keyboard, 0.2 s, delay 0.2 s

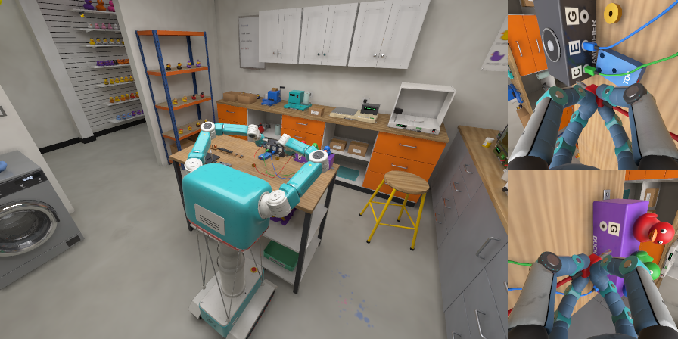R 267 672 1316, 39 70 60, 86 -50 2, 5, tips 0 -14 121, 5 0 115, 0 4 116, -16 0 122. L 66 662 1452, 38 71 59, 32 50 -80, 4, tips 0 14 122, 6 0 117, 0 -3 116, -16 0 123. Base. Camera 806, 0 52 85, 100 1 0

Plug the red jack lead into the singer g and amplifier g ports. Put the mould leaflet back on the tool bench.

R> d8 f27 w14 x5 L> d7 f23 w12 x4
